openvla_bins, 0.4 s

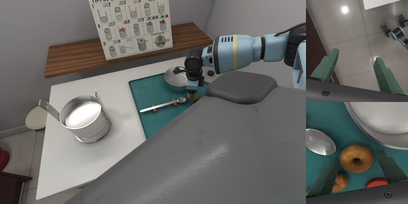R 204 -37 691, 19 63 76, 32 -77 56, 69. L -430 211 155, 0 59 81, 99 12 -9, 62. Base. Head -39 54. Camera 568, 0 -59 -81

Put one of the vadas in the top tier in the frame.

128 131 132 128 128 128 161 128 128 128 128 128 128 145 128 128 128 128 128
